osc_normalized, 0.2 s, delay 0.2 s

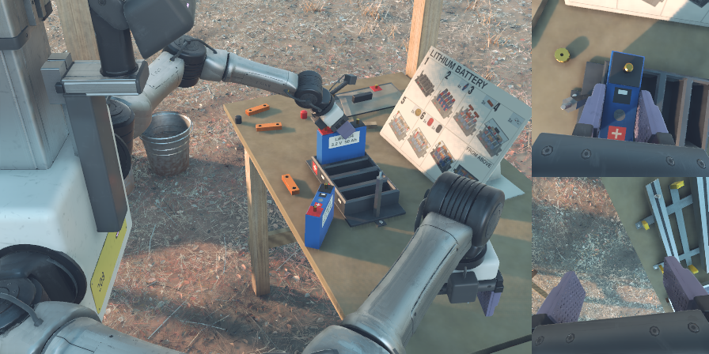R 596 -155 1218, 5 6 -100, 100 6 5, 94. L 536 686 990, 58 21 -79, 34 -94 0, 36. Base. Camera 380 -727 1843, -4 81 -58, 100 2 -3

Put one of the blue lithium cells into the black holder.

[0.000, 0.000, 0.000, 0.000, 0.000, 0.000, -1.00, 0.000, 0.002, -0.051, 0.000, 0.000, 0.000, 1.00, 0.000, 0.000, 0.000]
